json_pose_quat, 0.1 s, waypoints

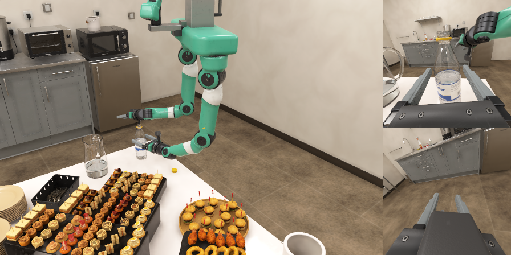R 368 -452 132, 59 -73 -34, -80 -47 -37, 42. L 292 -148 125, 51 -86 -3, -86 -51 0, 80. Base. Camera 447 1466 994, -24 -86 -45, -96 27 1
{"right": {"position": [0.368, -0.452, 0.132], "rotation": [0.136, 0.652, -0.496, 0.557], "gripper": 0.042}, "left": {"position": [0.292, -0.148, 0.125], "rotation": [0.346, 0.624, -0.357, 0.603], "gripper": 0.080}, "base": [0.000, 0.000, 0.000]}

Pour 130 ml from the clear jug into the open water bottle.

{"right": {"rotation": [0.132, 0.652, -0.497, 0.557]}, "left": {"position": [0.293, -0.151, 0.125], "rotation": [0.345, 0.622, -0.364, 0.602]}}
